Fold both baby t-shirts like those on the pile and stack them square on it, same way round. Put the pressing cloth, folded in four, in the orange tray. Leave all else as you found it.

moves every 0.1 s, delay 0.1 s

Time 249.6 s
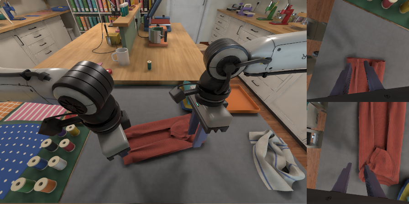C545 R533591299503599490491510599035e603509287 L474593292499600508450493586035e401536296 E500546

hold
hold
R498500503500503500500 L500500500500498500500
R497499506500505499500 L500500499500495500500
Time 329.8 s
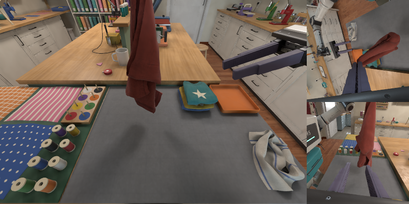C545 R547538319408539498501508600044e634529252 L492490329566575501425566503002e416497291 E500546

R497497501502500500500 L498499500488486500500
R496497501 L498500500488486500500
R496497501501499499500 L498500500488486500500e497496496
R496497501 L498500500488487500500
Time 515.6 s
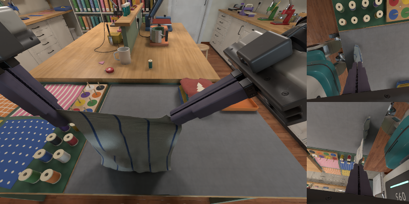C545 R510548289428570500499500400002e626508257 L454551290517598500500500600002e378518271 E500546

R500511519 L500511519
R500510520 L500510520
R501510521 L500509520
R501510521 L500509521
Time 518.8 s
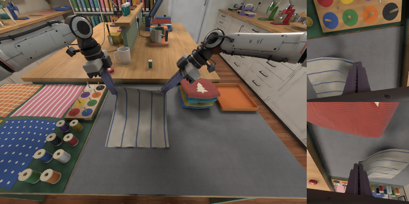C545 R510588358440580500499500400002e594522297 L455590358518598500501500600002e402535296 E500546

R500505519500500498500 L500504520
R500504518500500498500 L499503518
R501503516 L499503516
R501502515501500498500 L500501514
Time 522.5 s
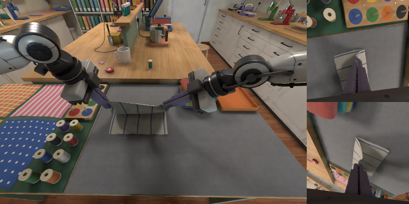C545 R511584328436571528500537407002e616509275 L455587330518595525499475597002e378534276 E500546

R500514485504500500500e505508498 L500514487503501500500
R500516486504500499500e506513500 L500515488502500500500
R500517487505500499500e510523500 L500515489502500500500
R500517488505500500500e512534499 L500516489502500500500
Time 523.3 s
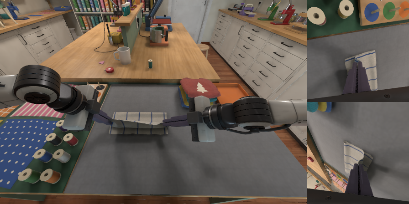C545 R511598317436567536500547412002e624533273 L455600320518593532500467595002e374539270 E500546

R501512495502500500500e504524494 L500511495501500500500e500503498
R501509496502500500500e503518494 L500509496e498500498
R501507497e502512496 L499507497501500500500
R500504498e501507498 L499504499
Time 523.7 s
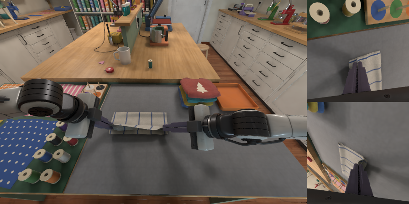C545 R511603316436566538500550413002e625542271 L455604318518593533500466594002e373541269 E500546

hold
hold
L500499500
L500499500
R500495502 L500495501
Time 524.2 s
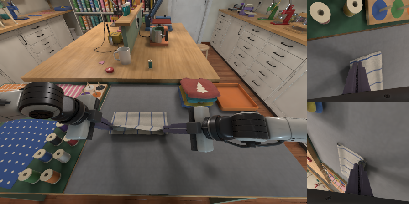C545 R511603315436566538500550413002e626543271 L455605318518593534500466594002e373541269 E500546

R500490504499500500500 L501489503
R500485506497500500500e500495501 L501484505498500501500
R500481508496500500500 L500481507
R500480510495500500500 L501480509498500500500
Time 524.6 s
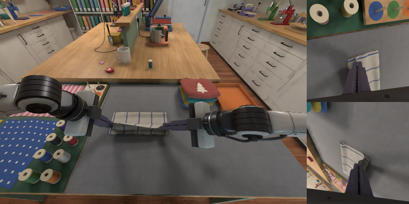C545 R511598317436568536500547412002e625540271 L456599320517593532500467595002e374538271 E500546

R500480512495500500500 L501481510497500500500
R500482514495500500500 L501483512497500500500
R501484515494500500500 L501485514497500500500
R501485516493500499500 L500485515496500500500
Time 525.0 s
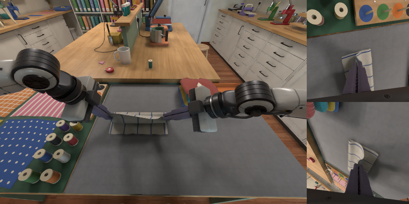C545 R511589323436570530500540408002e623535274 L456591325517594528500472596002e377535275 E500546

R500485519492500499500 L500485517496500500500
R500486521491500500500 L500487519496500500500
R500488521491501500500 L500489520496500500500
R500492521492501499500 L501492521496500500500
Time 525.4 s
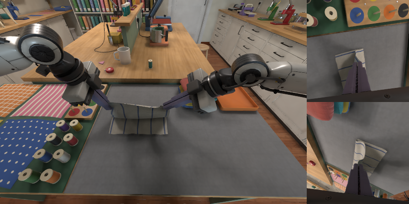C545 R511583332436574521500528404002e619532280 L456585332517596521500478598002e382533280 E500546

R500496522493500499500 L500496520496500500500
R500499522494500499500 L500499520496500500500e511496511
R500501522494501499500 L500501521497500500500
R500503522495501499500 L500503521497500500500
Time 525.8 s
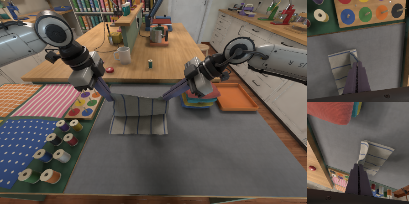C545 R511582341437577513501517402002e612532287 L456584341517597515500485599002e387532286 E500546

R500505521496500499500 L500506520497500500500
R500505517497500499500 L500505517498500500500
R501505512498501500500 L500504511
R501502503500501500500 L500502503
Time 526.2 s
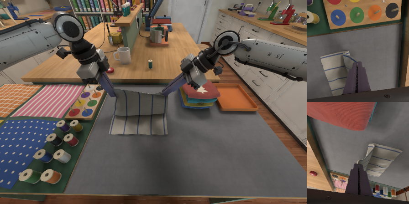C545 R511584349438578508501511401002e606534291 L456586349517598511500489599002e392533290 E500546

R500500495502500500500 L500500495502500500500
R500499489503500500500 L499498490503500500500
R500499486504500501500 L500498487503500500500
R501499484505500501500 L500499485503500500500
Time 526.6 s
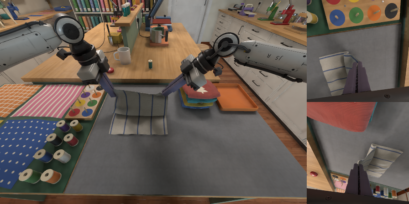C545 R511584347438578511500515401002e610533288 L456586347517598514500486599002e389533287 E500546

R500500483505499501500 L500500483503500500500
R500501482505499501500e511497489 L500501483503500500500
R500503482505500501500 L500503484503500500500e489498489
R501505483505500501500 L500505484503500500500
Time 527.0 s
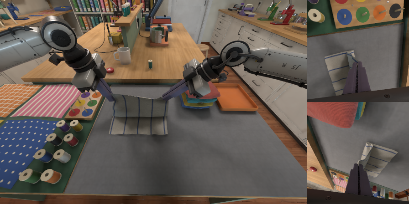C545 R511584339437575517500523403002e616532283 L456586340517597519500480598002e384533283 E500546

R501507483505500501500 L500506484503500500500
R500508483505499500500 L500509484502500500500
R500508484505499500500 L500508485502500500500
R500510485505500500500 L500509486503501500500
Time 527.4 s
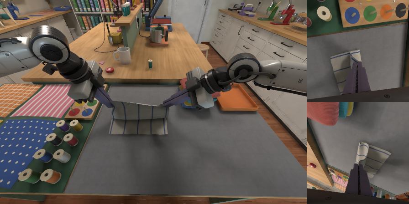C545 R511587332436573523501531405002e620533278 L456589333517596524500476597002e380534279 E500546

R500511486506500500500 L499511487503501500500
R500512487506500500500 L500512488503500500500
R500513488505500500500 L500512489503500500500
R501515489504500500500 L500514489502500500500
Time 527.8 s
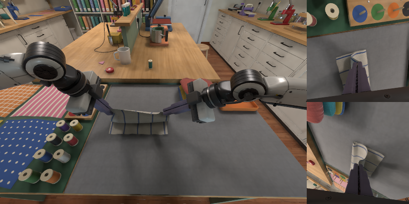C545 R511592326436571529500539408002e623536275 L456594327517594528500471596002e377537275 E500546

R500514490505500500500 L500515490502500500500
R500515491504500500500 L500514492502500500500
R500515491504500500500 L500514493502500500500
R500515493504500500500 L499515494502500500500
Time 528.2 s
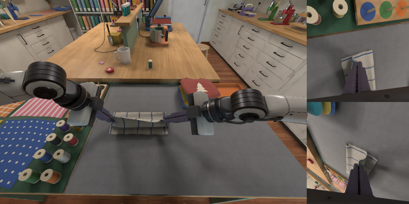C545 R511598321435568534500544410002e625540272 L456600323517593531500468595002e375540272 E500546

R500514495503500500500 L499514494
R500512496 L500511496501500499500
R500509497501500500500 L500508498501500500500
Re500508498 L500504499
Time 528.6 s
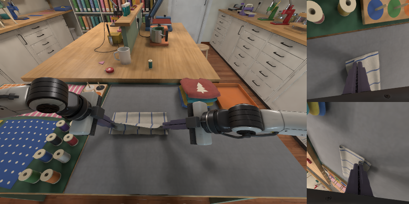C545 R511604319435567536500548412002e625544271 L456606321517593533500466594002e374542271 E500546

R501501500
L500501500
hold
hold
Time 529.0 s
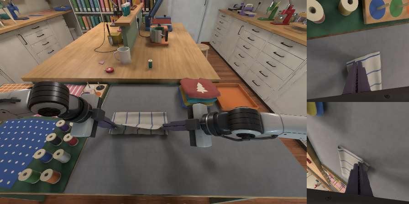C545 R511604319435567537500548412002e625545271 L456606321517593533500466594002e375542271 E500546

hold
R500497504499501499500 L500496503
R500493507498501499500 L500491506499500499500
R500488510497501499500 L500486510498500499500
R500484513496501499500 L500483512497500500500
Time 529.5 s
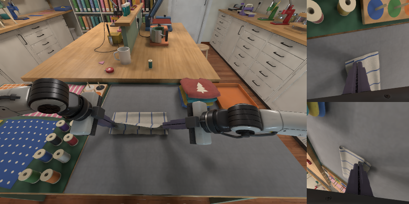C545 R511602321436568536500546411002e624543272 L456604323518593532500467595002e375541272 E500546

R500481515495500499500 L500482513497500500500
R501481516494500499500 L500482515497500500500
R500482516494500499500e494486510 L500483515497500500500e507489510
R500483517494501499500 L500483515497500500500
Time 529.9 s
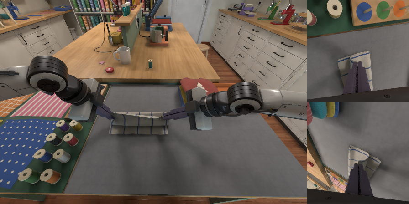C545 R511594327437572530500539408002e621537277 L456596329518594527500472596002e378537276 E500546

R500482518494501499500 L499483516497500500500
R500482518493501499500 L500482517496500500500
R500481518493501499500 L500482517496500500500
R501483518493501499500 L500483518497500500500
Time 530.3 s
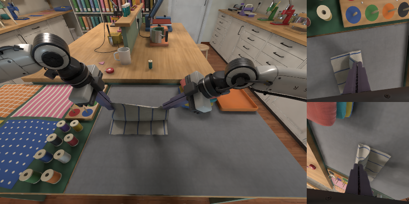C545 R511587335439576523500529404002e617534282 L456589336518596522500478598002e382534281 E500546

R501488519494500498500 L500488519497500500500
R500494520495500498500 L500494519497500500500
R500499521495501498500 L499499519498500500500
R500503521496501498500 L499503520499500500500
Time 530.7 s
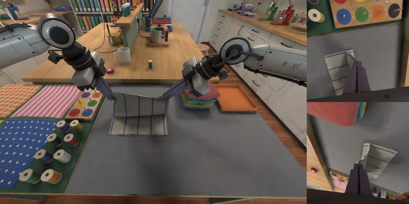C545 R511582344441579516500520402002e610533288 L456584344518597517500483599002e387533286 E500546

R500508521497501499500 L500508520499500500500
R501511520497501499500 L500511519499500500500
R501512516498500498500 L500510516
R500509512 L499509511
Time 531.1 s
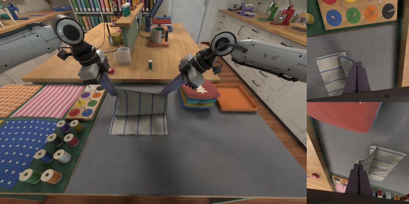C545 R511586352442581512500515401002e604534293 L456588352518597515500485599002e392535290 E500546

R500506503501501499500 L500505502
R501502494503501500500 L500501494501500500500
R501500487504500501500e512496491 L500500489502500500500
R501500484505499501500 L500500486503500500500e488497490
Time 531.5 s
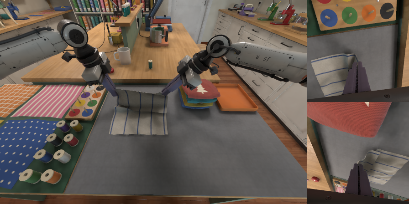C545 R511588352443581515499518402002e606534291 L456590352518597516500484599002e390536289 E500546

R500501483506500501500 L499500485504500500500
R500501483506500501500 L500501484503500500500
R500503483506499501500 L500504484503500500500
R500503484506499502500 L500503485503500500500
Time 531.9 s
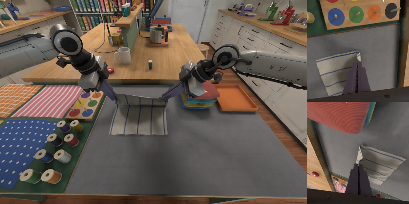C545 R511589345441578522499527404002e613533286 L456591346518596521500478598002e385536284 E500546

R500505483505500502500 L500504485503500500500
R500508484505500501500 L500507486502500500500
R500510486505499501500 L500511486502500500500
R500512486504499501500 L500513486502500500500
